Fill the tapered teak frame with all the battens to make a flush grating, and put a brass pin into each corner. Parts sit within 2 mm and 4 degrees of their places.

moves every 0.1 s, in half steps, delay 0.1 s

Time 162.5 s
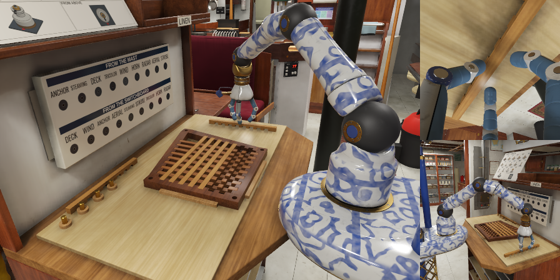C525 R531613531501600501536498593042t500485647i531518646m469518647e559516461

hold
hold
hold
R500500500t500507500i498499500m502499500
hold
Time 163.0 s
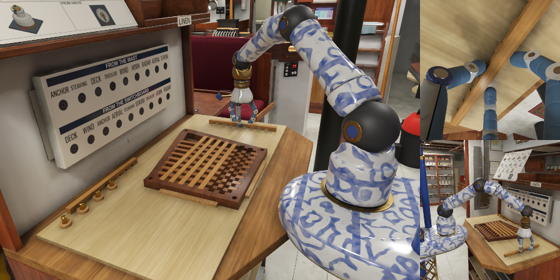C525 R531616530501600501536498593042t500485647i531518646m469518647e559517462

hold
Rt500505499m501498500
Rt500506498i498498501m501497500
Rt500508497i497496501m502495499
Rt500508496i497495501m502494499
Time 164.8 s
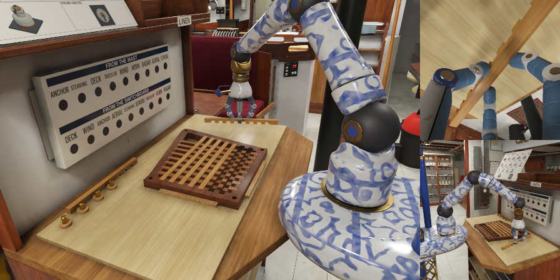C525 R528606514501600503508497600036t500491647i529518647m470517647e562504450

R479492389499444498500
R478494390499446498500
R479496392499446498500
R479496392499444498500
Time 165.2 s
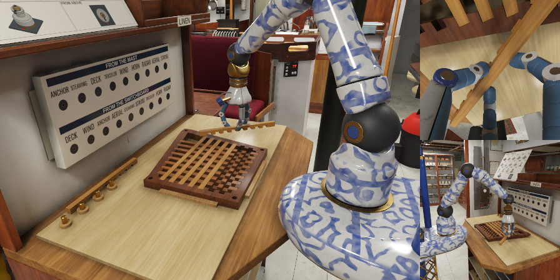C525 R523604492501600503469497595036t500491647i529518647m470517647e565494437

R482498392500444500500
R481498391500444500500
R479500392499446498500
R479502392499446498500
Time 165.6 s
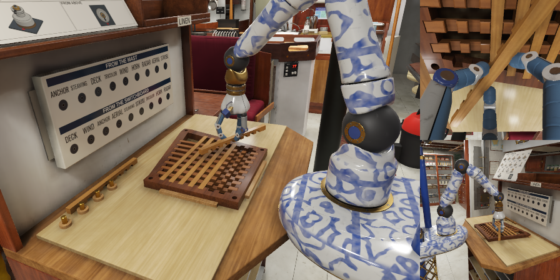C525 R519604469499600504434497575036t500491647i529518647m470517647e567488426

R482508398500448500500
R484510406500452500500
R488516434499466498500
R492518462497480500500
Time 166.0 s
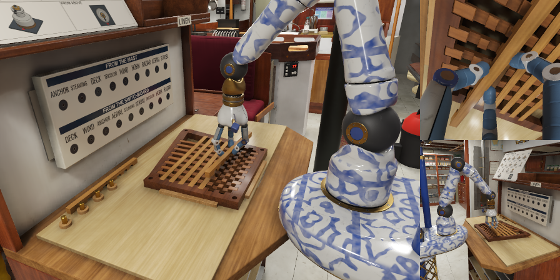C525 R515605448499600504411497545035t500491646i529518647m470517647e568486418

R496512485
R499504496
hold
hold
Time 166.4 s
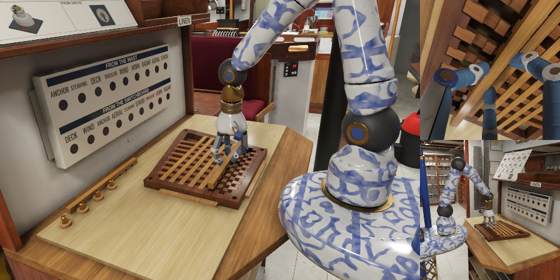C525 R514607443498600503407497537035t500491646i529518647m470517647e567486418

R500504500
R500506500501500502500
R500510500
R500510500
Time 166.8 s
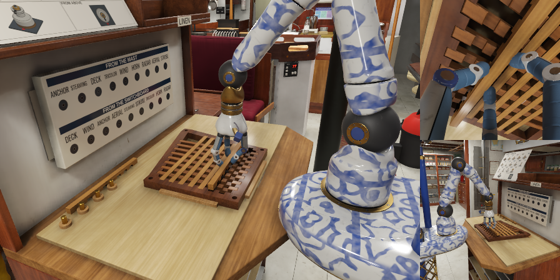C525 R514608443498600504407497537035t500491646i529518647m470517647e567486418

R499508498
R497504497
R497506497498500501500
R499510498496500501500e499504517
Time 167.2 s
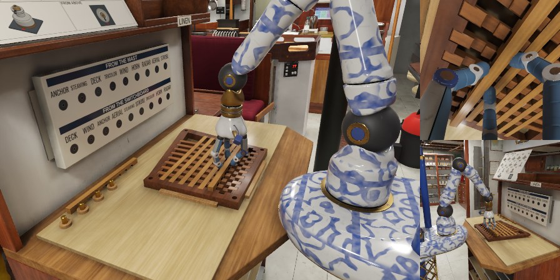C525 R513610442498600504407496537035t500491646i529518647m470517647e566487419

R498512501496500501500
R500512503
R498506501
R498502501
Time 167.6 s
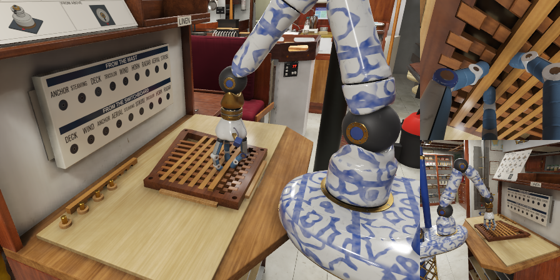C525 R513612442497600501407497537035t500491647i529517647m470516647e565488422

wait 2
Rt500491500i503502500m500501500
Rt500490498i504503500m500501500
Ri506503500
Rt500495499i506504500m500499500
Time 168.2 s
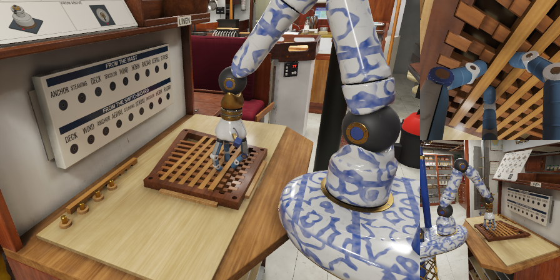C525 R513613442497600501407497537040t500485646i530518647m470516647e565488422

Rt500501501m500499500
Rt500504502i505503501
Ri504503502
hold
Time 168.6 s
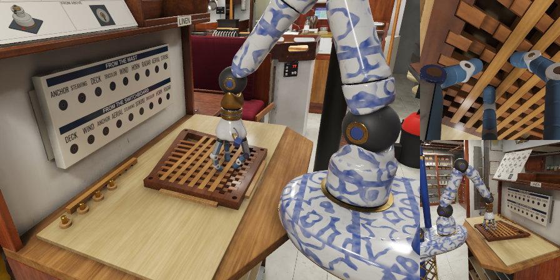C525 R513613443497600501407497537043t500482646i531518646m470516647e565488422

Ri503502503
hold
Ri502502502
hold
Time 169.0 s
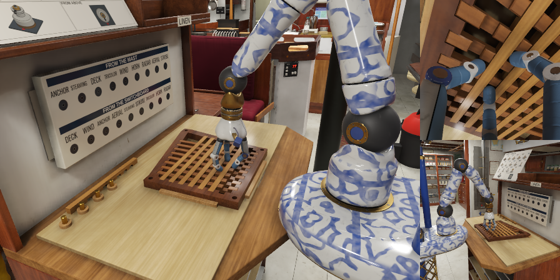C525 R513612442497600501407497537041t500485647i530518648m470516647e565488422

R497502500500500500500i503502500
R493492504i503503498
R482480507501500502500i504503497
R456474519502500506500i504505497
R429476531504502507500i501502499m500501500
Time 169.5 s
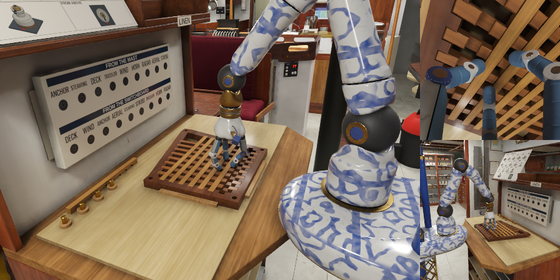C525 R511610443496600502407496537041t500485647i531518647m470516647e565488422

R410480539505502512500i499499500m499501500
R406482540506500513500i498498501
R406484540506500513500i498498501m499501500
R404484542506500513500
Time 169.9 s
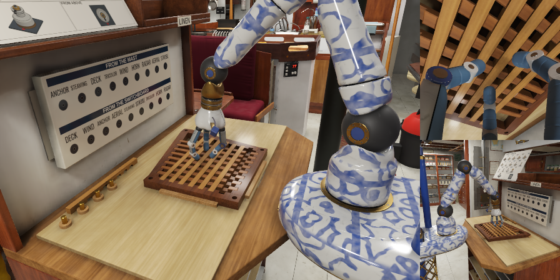C525 R495606451489599505408488537043t500485647i532520646m470517647e560491426

R401486541506500513500
R403486543507502515500i500499500m500501500
R403488543507502515500
R403490543506500513500
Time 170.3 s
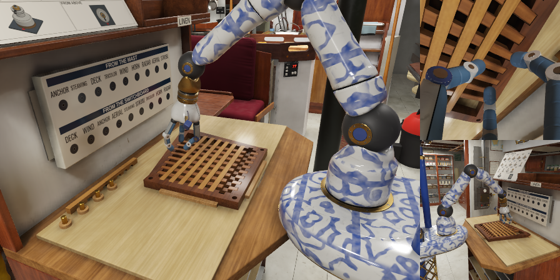C525 R474603459481598509409479537042t500485647i531518647m469517647e551497431

R407492542506500513500
R415496538506500513500e461542525
R435500529505500512500
R457504518502502509500
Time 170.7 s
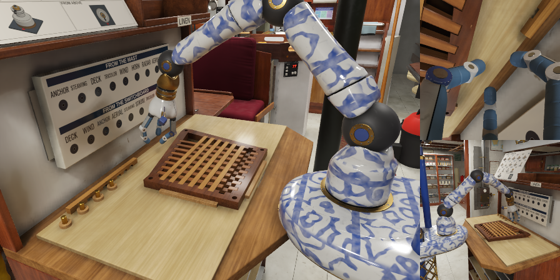C525 R455602468473596512412471536042t500485647i531518647m469518647e541506436

R478502508
R493500504503500503500
R501500502
hold
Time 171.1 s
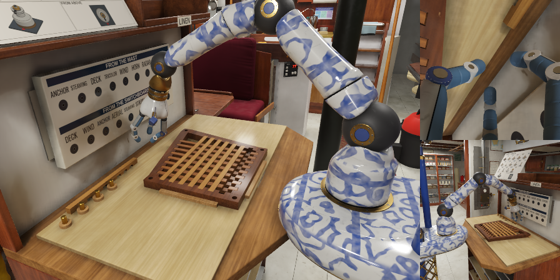C525 R449602471470594514413467537042t500485647i531518647m469518647e538509438

R500498500500500500500
B500506500
R500500500 B499516500
B498527500
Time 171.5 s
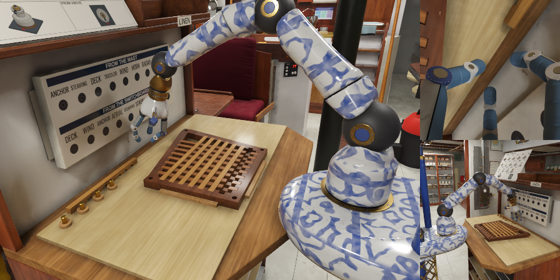C525 R449602470470594514413467536042t500485647i531518647m469518647e538509437

B498536500
B498544500
B497548500
B497549501
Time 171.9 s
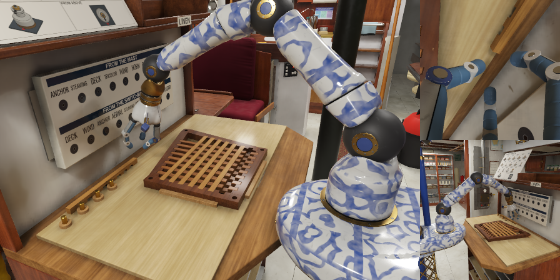C525 R444602457470594514413467536042t500485647i531518647m469518647e533509424

B497546500
B498541500
B498533500
B499524500
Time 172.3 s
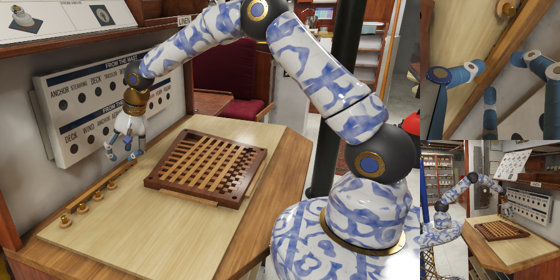C525 R438602439470594514413467536042t500485647i531518647m469518647e527509406

B499512500
hold
hold
hold
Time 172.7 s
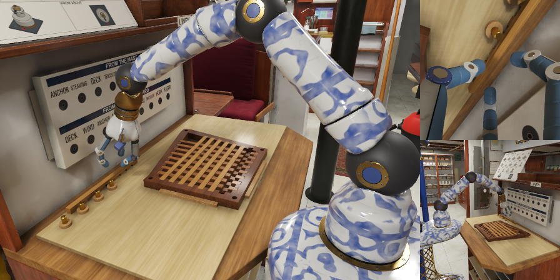C525 R435602433470594514413467536042t500485647i531518647m469518647e525509400

hold
hold
hold
R493504504
R485512507
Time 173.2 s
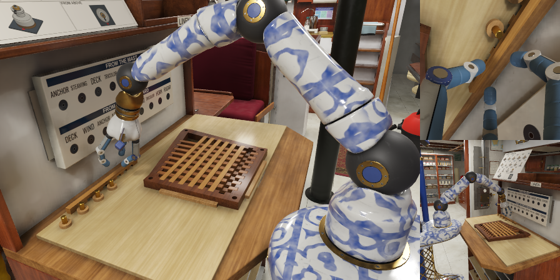C525 R436602433470594514413467536042t500485647i531518647m469518647e525509400

R473524512
R466528516
R473528512
R487524506
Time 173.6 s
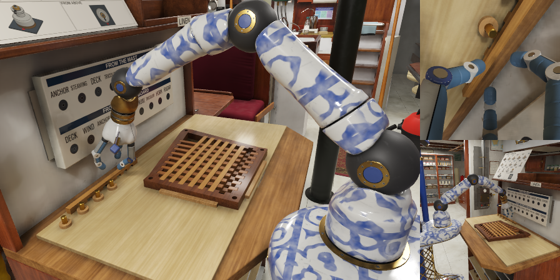C525 R431606435470594514413467536042t500485647i531518647m469518647e520514402

R497514503
hold
hold
hold
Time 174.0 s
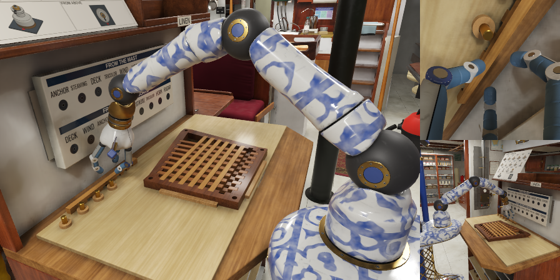C525 R429610436470594514413467536042t500485647i531518647m469518647e518517403

R497508500
R494518500
R494528500
R497530500
R500520500
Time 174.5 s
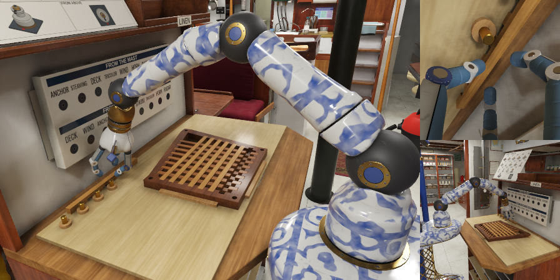C525 R428613436470594514413467536042t500485647i531518647m469518647e517519403

R500512500
hold
hold
hold
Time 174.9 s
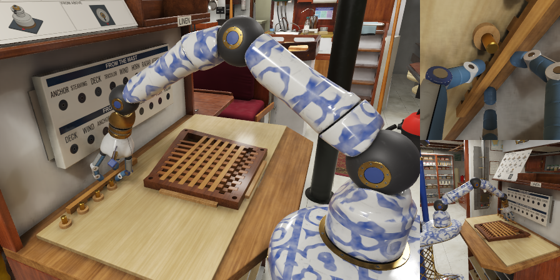C525 R428616436470594514413467536042t500485647i531518647m469518647e516520403

Rt500507500i498499500m501499500
hold
hold
Rt500508498i498498500m502498500
Rt500511497i497497500m503497500
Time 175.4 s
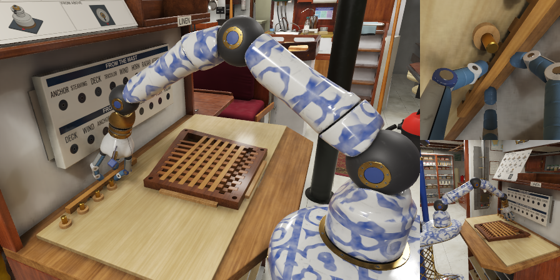C525 R428616436470594514413467536039t500489648i530518647m470518647e516520403

Rt500512496i496496500m503495500
Rt500513494i496494499m504493499
Rt500512492i495491498m504490498
Rt500511490i495489497m505488497
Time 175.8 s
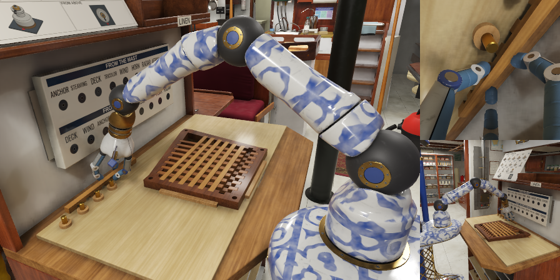C525 R428616436470594514413467536037t500492648i530520647m470520647e516520403

hold
hold
hold
R502486499
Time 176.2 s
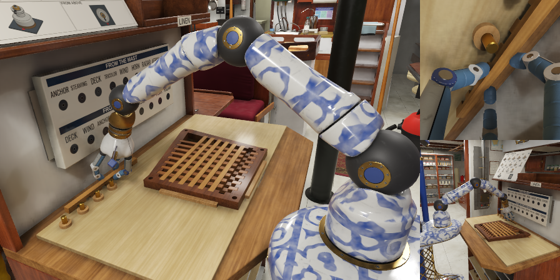C525 R428616436470594514413467536036t500491645i529518647m471517647e516520403

R504472499
R507458496
R513456497
R534464500
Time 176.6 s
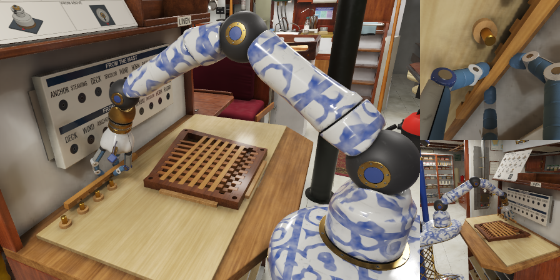C525 R429611436470594514413467536035t500491645i529518646m471517647e518518402

R560476506499498498500
R584486510
R598492511500500497500
R604494512500500497500
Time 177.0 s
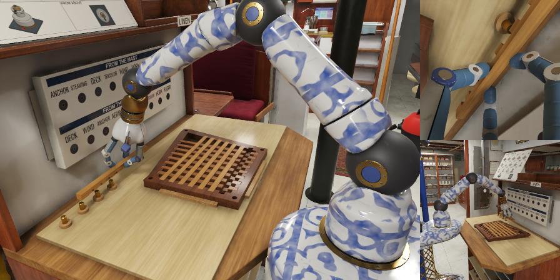C525 R440606437470594514412467535035t500491645i529518646m471517647e527509402

R605494513
R604496514499500496500
R603498513499500496500
R604498512499498496500
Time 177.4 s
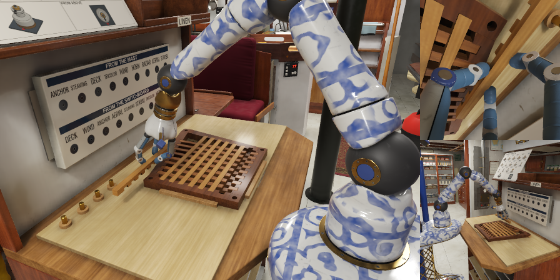C525 R462605439471595514412468536035t500491645i529518646m471517647e540499401

R605498513
R604498514
R603500513499500496500e563480491
R604502512
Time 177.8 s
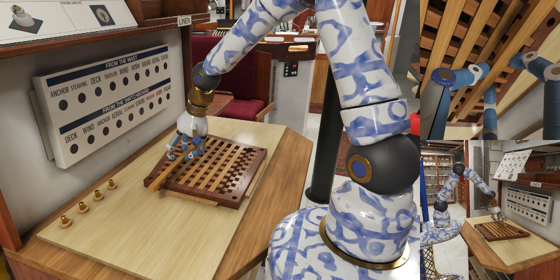C525 R483604442472595513412469535035t500491645i529518646m471517647e553493398

R604502514
R604502514500500497500
R603502513499500496500
R600504513
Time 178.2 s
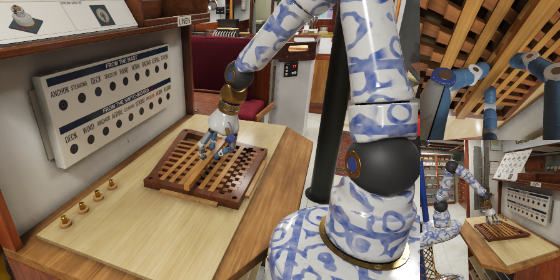C525 R505605444474596513411470535035t500491645i529518646m471517646e566489395

R590508510
R565512508500500497500
R535514504
R514510501
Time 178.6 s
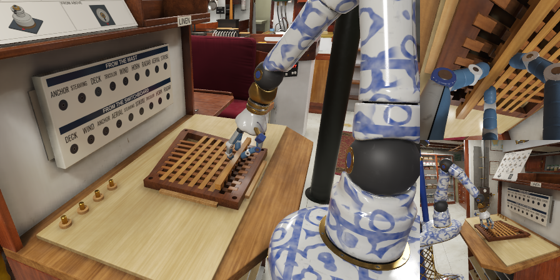C525 R523606446475596513411472535035t500491645i529518646m471517646e574488393

R506504500
hold
hold
R496500501496500495500
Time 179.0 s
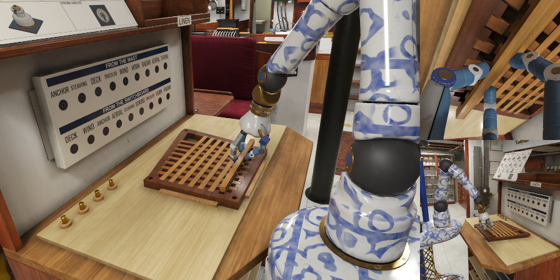C525 R525608446476596513410472535035t500491645i529518646m471517646e574488393

R493502501491500492500
R493504501
R498504501
R500506500502500499500
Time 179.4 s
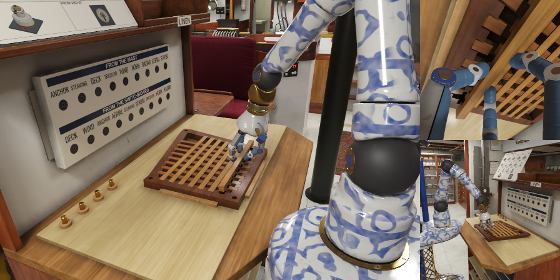C525 R524608446479597509410477536035t500491645i529518646m471517646e573489395

R499508498
R497508497
R499506496
R500508497497500503500
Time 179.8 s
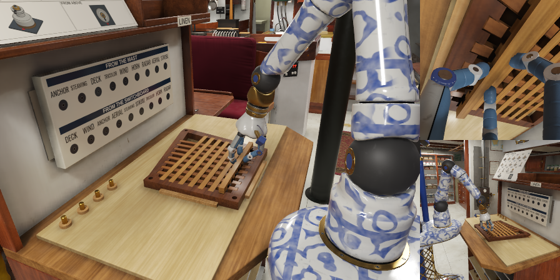C525 R524610446480597510409478536035t500491645i529518646m471517646e572489396

R500510500
R500508503497500503500
R498504501
R498502501497500500500
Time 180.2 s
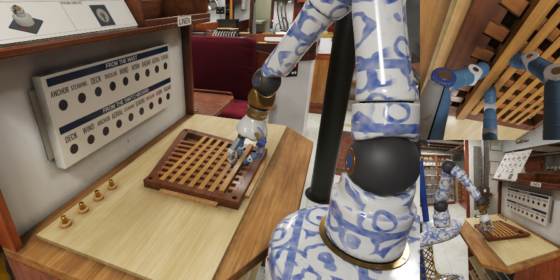C525 R524612446478597508410477536035t500491645i529518646m472516646e572490398

R498500501
hold
hold
Rt500497500i503502500m497502500
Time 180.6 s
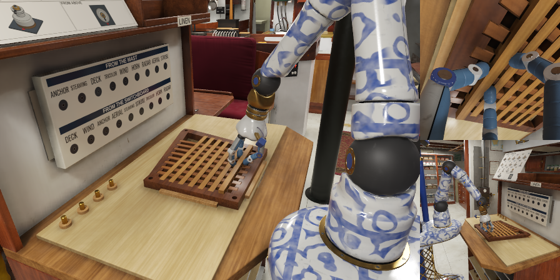C525 R524612446479597507410478537035t500491645i529518646m472516646e573491399

Rt500495500i504503500m496503500
Rt500494500i505503500m494503500
Rm496502500
Rt500500501i500499500m500499500
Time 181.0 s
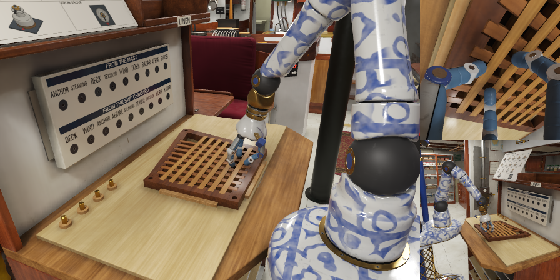C525 R524612446479597507410478537044t500486645i532520646m467519646e572491399

Rt500503501i498498500m502499500
Rt500506501m503498500
Rt500504500m502499500
Rt500500501
Rt500497500
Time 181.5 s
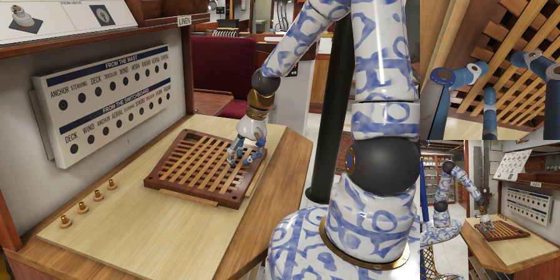C525 R524612446479597507410478537039t500490646i531519646m469518646e573491399

R500500500t500495500
hold
R500498500t500492500i498498500m502499500
R495488497i493496500m507496500
R485480489t500493501i490494500m510494500
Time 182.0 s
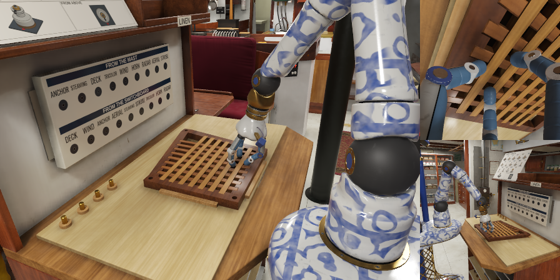C525 R524612446479597507410478537041t500486646i531518646m470517646e573491399

R456478472i490494500m510494500
R427484457500500497500t500502499i497498499m503498499
R409486448499500496500t500511496i489494495m511494495
R405488444499500496500t500499500i497498500m502499500
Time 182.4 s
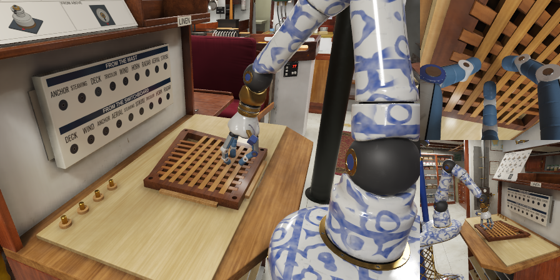C525 R515608441479598507410478537030t500479646i521512646m479512646e568489395

R406488441t500503499i493496498m507496498
R404490442499500498500t500493503i504502503m497502503
R404490442497500497500i502501502m498501502
R403490444499500496500t500496501
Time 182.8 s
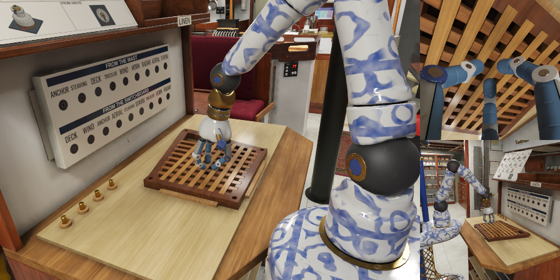C525 R496606429482598507409481537020t500483645i516509645m484509645e558489392

R403490444
R404492442499500498500
R405492444499500498500
R405490444499500498500e442526502
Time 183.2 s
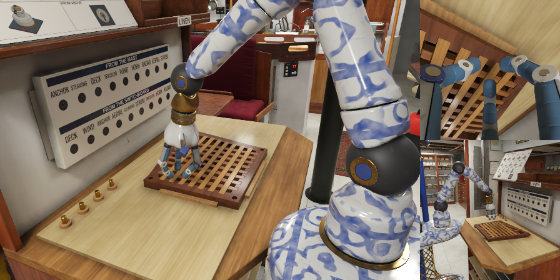C525 R475604418485599506409484537027t500479646i519511647m481510647e546492392

R404490442500500497500e439530502
R404492442499500498500e435534497
R403494444499500498500
R405492444499500498500
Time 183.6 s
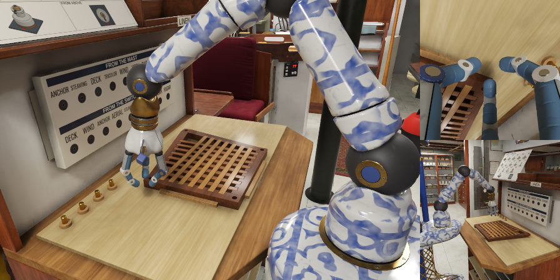C525 R455602406487599505408486537027t500479646i519511647m481510647e533498392

R405492444499500498500
R407494445499500498500
R408496447500500497500
R413498450499500498500
